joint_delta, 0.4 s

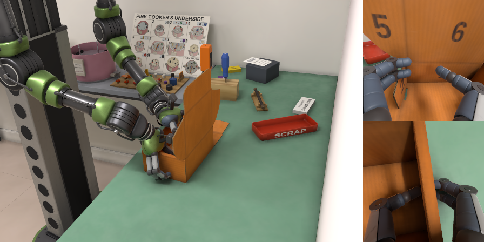R joints -11 -4 80 40 -51 71, 510 -102 7, 47 -8 -88, 0 -100 9, 7, tips 0 -12 127, 12 12 130, -12 13 130. L joints -19 -10 69 135 -33 -48, 528 66 92, 99 -2 -13, -2 -100 -1, 44, tips 0 31 129, 12 -30 131, -12 -30 130. Torso joints 763. Base. Camera 1038 -851 696, -47 74 -48, 86 51 -5

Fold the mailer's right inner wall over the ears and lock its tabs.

R518484518544490442493t500510493i500488494m500487494 L509518441540440440499t500500500i500500500m500500500 T498 B500500500
